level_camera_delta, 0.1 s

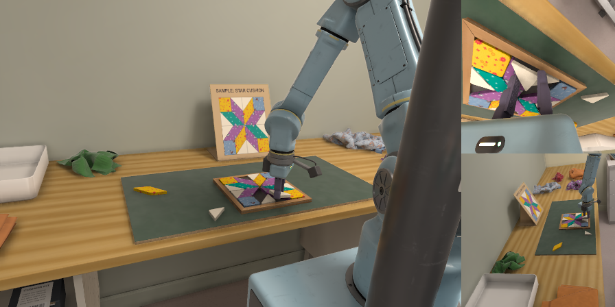R 137 361 760, -1 100 0, -38 0 -93, 30. Base. Camera 405, 1 32 95, 100 -4 0

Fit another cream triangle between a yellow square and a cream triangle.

R499501501500500500499 B500500500
